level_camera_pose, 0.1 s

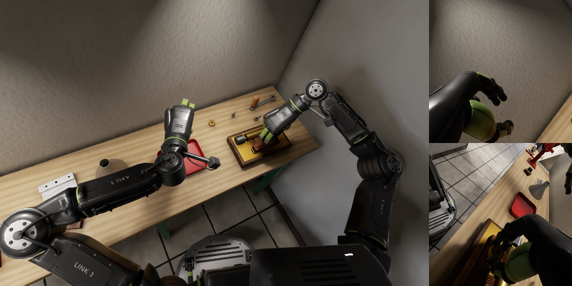R 275 687 413, -1 100 1, -87 -1 -49, 21, tips 16 29 124, 24 65 125, 6 64 125, -10 43 56, -22 42 51. L -24 583 408, 1 76 65, -8 65 -76, 33, tips 15 -23 125, 23 -70 125, 6 -71 125, -10 -40 66, -22 -39 60. Base. Camera 799, 9 87 48, 99 -10 0
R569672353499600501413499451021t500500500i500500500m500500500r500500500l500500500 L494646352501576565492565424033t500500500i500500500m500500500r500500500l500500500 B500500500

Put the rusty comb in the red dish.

R569660353499600504411501455005t500513497i499493498m500494498 L498645352501576565494565424033
